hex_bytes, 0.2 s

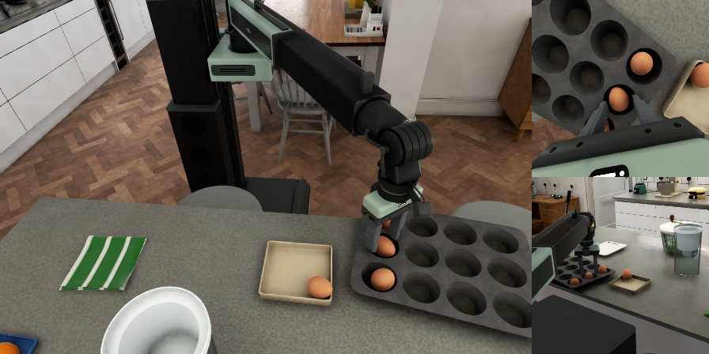R 216 606 474, 0 100 0, -88 1 -48, 52. Camera 1571, -4 65 76, 100 7 0

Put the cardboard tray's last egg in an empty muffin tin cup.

7F58066FE800800800869
